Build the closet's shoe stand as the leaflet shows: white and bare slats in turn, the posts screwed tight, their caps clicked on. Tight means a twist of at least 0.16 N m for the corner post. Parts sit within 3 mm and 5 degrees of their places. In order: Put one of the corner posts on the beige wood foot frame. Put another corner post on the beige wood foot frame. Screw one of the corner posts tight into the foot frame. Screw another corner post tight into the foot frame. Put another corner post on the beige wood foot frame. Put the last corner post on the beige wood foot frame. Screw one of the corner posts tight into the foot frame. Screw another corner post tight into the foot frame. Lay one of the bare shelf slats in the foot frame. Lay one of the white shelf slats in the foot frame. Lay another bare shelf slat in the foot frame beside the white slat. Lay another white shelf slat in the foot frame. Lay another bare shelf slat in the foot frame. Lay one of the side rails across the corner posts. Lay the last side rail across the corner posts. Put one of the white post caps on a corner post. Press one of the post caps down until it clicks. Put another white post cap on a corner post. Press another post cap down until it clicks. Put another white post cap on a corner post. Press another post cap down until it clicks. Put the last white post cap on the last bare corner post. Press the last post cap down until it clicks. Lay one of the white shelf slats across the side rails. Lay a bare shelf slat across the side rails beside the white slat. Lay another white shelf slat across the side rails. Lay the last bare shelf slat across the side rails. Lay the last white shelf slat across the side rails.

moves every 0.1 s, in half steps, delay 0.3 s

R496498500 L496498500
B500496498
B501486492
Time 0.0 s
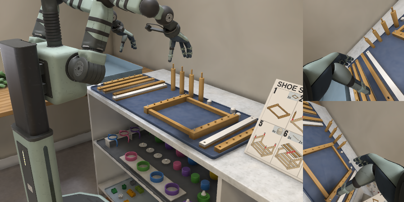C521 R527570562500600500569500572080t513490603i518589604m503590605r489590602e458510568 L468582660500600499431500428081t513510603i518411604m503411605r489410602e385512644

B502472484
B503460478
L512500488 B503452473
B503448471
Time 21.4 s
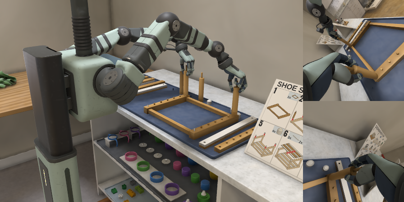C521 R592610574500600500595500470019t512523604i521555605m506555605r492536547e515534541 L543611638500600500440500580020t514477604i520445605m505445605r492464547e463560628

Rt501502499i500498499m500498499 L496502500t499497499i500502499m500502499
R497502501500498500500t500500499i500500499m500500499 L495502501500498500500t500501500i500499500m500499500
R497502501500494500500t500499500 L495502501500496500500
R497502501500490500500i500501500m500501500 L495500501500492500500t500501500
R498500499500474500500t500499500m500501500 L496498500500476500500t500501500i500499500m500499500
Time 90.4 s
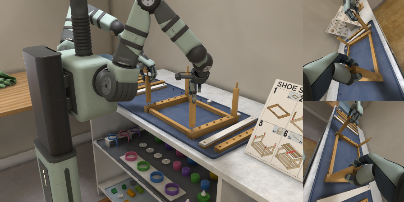C521 R540605535500600501499499600019t513524604i519556605m506555605r491536547e499509501 L494606602500600500406500534019t513476604i520445605m505444604r492464547e413526636

hold
hold
L497498501
hold
hold
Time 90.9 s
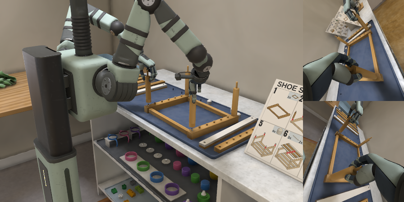C521 R541605536500600501499499600019t513524604i519556605m506555605r491536547e499509501 L494606602500600500406500534019t513476604i520445605m505444604r492464547e413527636

R498502499 L498502499
R500508500e509504512 L497508498
R499510502e512506519 L496510500
R499506502e509504517 L496506500
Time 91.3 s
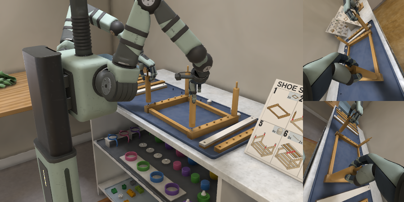C521 R540605536500600501499499600019t513524604i519556605m506555605r491536547e499509501 L494606603500600500406500534019t513476604i520445605m505444604r492464547e413527636

R498502499501500498500e507504516 L496502500
R498504499e506506517 L498504499
R498506499e508506518 L498506499
R498506499t502520493e510506519 L498506499
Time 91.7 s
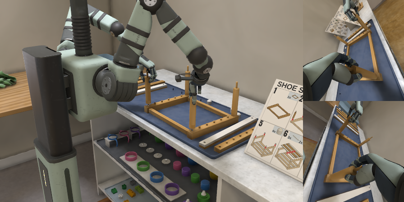C521 R541607536500600501499499600019t513524604i519556605m506555605r491536547e501510505 L494608603500600500406500534019t513476604i520445605m505444604r492464547e413527637

R498506499e511506518 L498508499
R498508496e511506513 L500508500499500502500
R498508496501500498500 L500508500
R497506498
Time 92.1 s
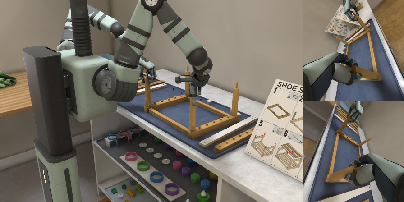C521 R541609536500600501499499600019t513524604i519555605m506555605r491536547e503511509 L494609603500600500406500534019t513476604i520445605m505444604r492464547e414528637

L498502499
L498500499
hold
Rt501519494i499489497
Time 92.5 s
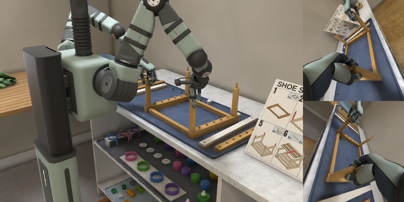C521 R541610536501600501499499600019t513524604i519556605m506555605r491536547e504511509 L494611603499600500406499534019t513476604i520445605m505444604r492464547e415528637

R499500497t501509498i500495499m500496499 Lt500482494i498509498m500509498r500499500
R501500498497498501500t500499500i499500500m500499500 L497500501501502498500t500484495i498507498m500508498
R501500498497496501500i499500500m500501500 L499500502501504498500t500486495m500507498
R499500497499494502500i499500500 L500500500501506498500t500487496i499507498
R499500497500482500500t500499500i500500499m500501500 L500500500500520500500t499488496i499507498
R498500499500464500500t500498500i500501500m500501500 L500500500500540500500i499506499m500506498
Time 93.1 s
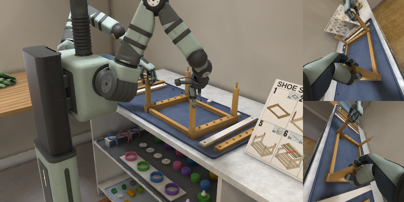C521 R541610536500600500498500600021t513523604i520557606m506556606r491536547e504511510 L494610603500600500406500535019t513476604i520444605m506443605r492463547e415529638

R498500499500438500500t500496500i500503500m500504500 L500502500500566500500t499489497
R500498500500414500500i500503500m500504499 L500502500500590500500
R500498500500402500500 L501502498500604500500
R500500500500400500500i500499500m500501500r500499503 L501502498502610501500
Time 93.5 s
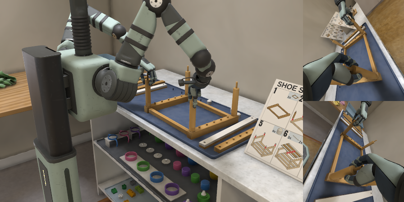C521 R541610536500600500470500595026t513521604i519560606m506559606r491536547e509514509 L494611603500600500421500562020t513476604i520445605m506444605r492463547e416531640

R498500499500400500500r500499504 L499502497502612501500i499505499m500505499
R498498499500400500500m500499500r500499504 L499502497500610500500
R497498498500398500500r500499505e512526546 L499502497500612500500
R497498498498398499500r500499504e495518553 L500502496500612500500
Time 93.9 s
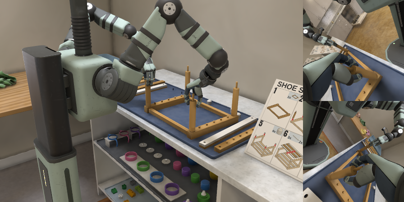C521 R541610536500600500413500549030t513519604i519560606m506561605r491535549e517521514 L494611603500600501490499599020t513477604i520445605m506444605r492463547e430531635

R496498500498412499500i501500500r500499504 L499502495501596503500
R496498500499434502500r500500502 L499502495502574501500
R498498499500460500500e485506533 L498502496500546500500
R497500498500484500500 L498502496500520500500
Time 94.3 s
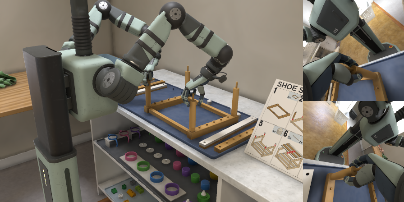C521 R541610536500600500403500477029t513518604i520560606m506561605r492534554e516525526 L494610603500600500563500578020t513477604i520445605m506444605r492463547e449527618

hold
hold
Ri500499500 Lt498489497i500504499m499504499
R497500501t500503500i500495500m500496500 L501502498t499495498i500502499m500502499
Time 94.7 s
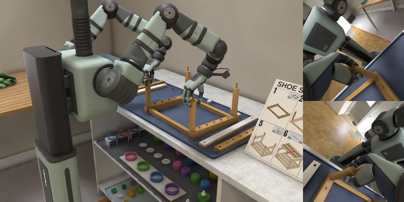C521 R540610536500600500409500460029t513518604i520560606m506560605r491534555e513525531 L494610603500600500578500563020t513477604i520445605m506445605r492463547e453526611

R495502501500504500500t500504500i500494500m500495500 L502500501500498500500t500501500i499500500m501500500
R496502500500506500500t500504500i500494500m500495500 L502500501500494500500i499500500m501500500
R497500501500510500500t500501500i500498499m500495500 L503500499501490498500t500501500i500499500m500499500
R499500502501526498500t500504499i499497499m500499499 L500500500501474498500t500501500
R500500500501546498500t501509498i499495499m499498499r500500498 L500500500500452500500t500502500i500499500m500499500
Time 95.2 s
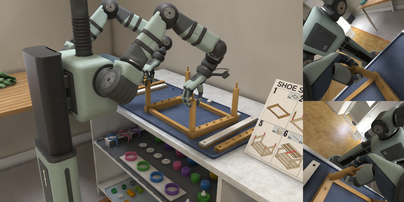C521 R540611536500600500408500461023t513521604i520555606m506557605r491534555e513525530 L495610603500600500577500564022t513478604i520444606m506443605r492463547e453526611

R498500499500572500500t502512497i499493498m499496498 L498500499500426500500t500503500i499498499m500498499
R498500499500594500500r500500497 L497500501501406498500
R499500497500604500500t502512497i498491497m500494498 L496498500499396497500m500499500e415526592
R498500496501604498500i498491498r500500498 L494496499498396499500
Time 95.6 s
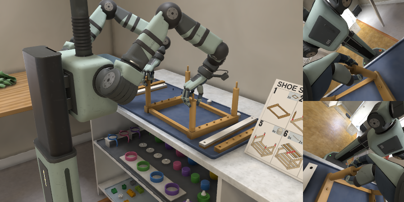C521 R540611537500600500400500496020t512523604i521555606m505555605r491534554e517523520 L495611603500600500549500587026t513480604i520441606m506441605r492463547e446528622

R497500498501604498500r500500498 L496498500498396499500r500501502
R499498497500604500500r500500498 L497498498500394500500m499500500r500501504
R500498496500602500500 L497498498500394500500i501500501r500501504
R499500497500604500500t503510498i499493498m500496499r500501498e448470486 L497498498499394497500r500501505e447498508
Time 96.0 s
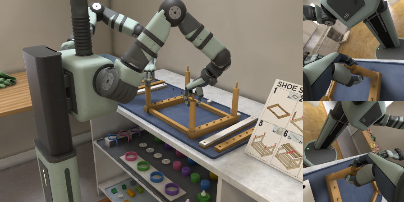C521 R540611536500600500420500561019t512523604i520554605m505555605r492534552e515517506 L495611603500600500483500598029t513481604i519440605m506440605r492463547e427532638

R498500496500604500500t503511497i498492497r500501498e443476539 L497498498499396497500r500501504
R499500495501600498500t503512497m500495498r500501498e442486593 L497500501500398500500t499501501r500501504
R499500497499580497500t503511497r500501498e451500605 L499500502500418500500r500501502
R501498498498558499500i499491498e462504577 L501498498499442497500
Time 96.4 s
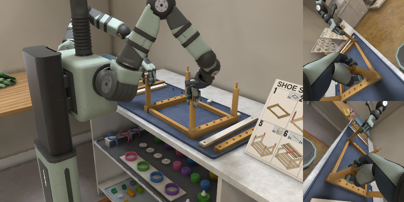C521 R540610536499600500497500600019t512523604i520555606m505555605r491535549e504511504 L494611603500600500412500548029t513481604i520440606m505440605r492465553e415531640

R499498497500530500500 L499498497501468498500
L499498497
R499498497500502500500 L499498497500498500500
hold
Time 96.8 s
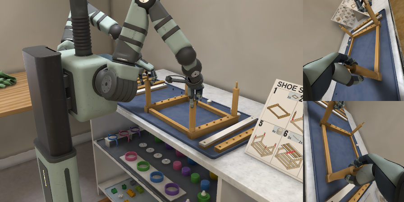C521 R541610536500600500541500591019t513523604i520555606m505555605r491536547e495510520 L494611603500600500400500505030t512482605i520440606m505440605r492466555e418524633

hold
R499500497500496500500t501508498i498493498m500496499 L500498496500502500500t500496500i500503500m500502500
Rt500503500i499498500m500499500 L501498494t500493500i500506500m500505500
R499502497500496500500t500499500i500501500m500501500 L500498496500504500500i500506500
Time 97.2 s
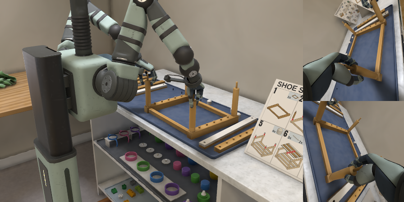C521 R541610536500600500543500590019t513523604i521555606m505555605r491536547e495510520 L494611603500600500400500502030t512482605i520440606m505440605r492466555e418524633

R499502497498490499500 L499500497500510500500t500495499i500505499m500505500
R499500497500472500500t500499500m500501500 L498500499500528500500i499503499m500501500
R498500499500452500500t500499500i500500499m500501500 L498498499500548500500t501491497i499505498m500503498r500500498
R497500501500428500500t500497500i500502500m500503500e550518481 L501500498502572501500t501486496i499507498m500505497
